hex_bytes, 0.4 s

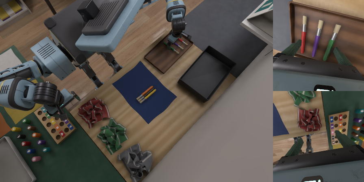R -335 764 182, 0 100 0, -71 0 -70, 110. L 273 965 704, 13 98 14, -68 19 -71, 110. Base. Camera 1004, 0 94 33, 100 0 0

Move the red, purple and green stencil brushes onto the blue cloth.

8008008008008008000007FC7618887D98127FC000800800800
